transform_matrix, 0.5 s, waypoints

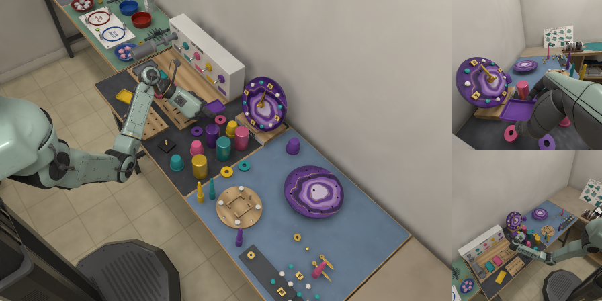R 673 159 137, 67 -8 -74, -11 -99 1, 33, tips 20 20 148, 20 92 150, 8 53 77, -13 51 68. Base. Camera 134 -613 1210, 36 44 -82, 78 -62 1
matrix: 0.736 -0.106 0.668 0.673 -0.073 -0.994 -0.077 0.159 0.673 0.008 -0.740 0.137; gripper: 0.033; thumb: 0.020 0.020 0.148; index: 0.020 0.092 0.150; middle: 0.008 0.053 0.077; ring: -0.013 0.051 0.068
base: 0.000 0.000 0.000

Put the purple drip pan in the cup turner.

matrix: 0.710 -0.022 0.704 0.643 -0.018 -1.000 -0.014 0.265 0.704 -0.003 -0.710 0.077; gripper: 0.018; thumb: 0.021 0.036 0.146; index: 0.022 0.076 0.147; ring: -0.013 0.051 0.067
base: 0.000 0.000 -0.001
